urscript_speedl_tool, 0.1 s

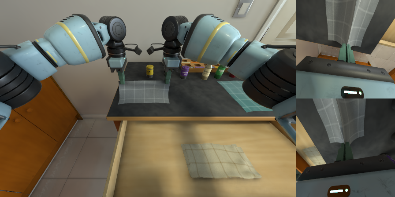R 91 256 413, -1 100 0, -2 0 100, 2. L -123 257 411, -1 100 -1, 2 -1 -100, 2. Base. Head 0 42. Camera 1188, 0 67 74, 100 0 0

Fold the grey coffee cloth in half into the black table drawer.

speedl(in_tool([0.002, 0.000, -0.086, 0.00, 0.00, 0.00]), a=5) # right
rq_move(253) # right
speedl(in_tool([0.006, 0.003, -0.087, 0.00, 0.00, 0.00]), a=5) # left
rq_move(252) # left
set_base([0.000, 0.000, 0.00])
set_head([0.00, 0.00])
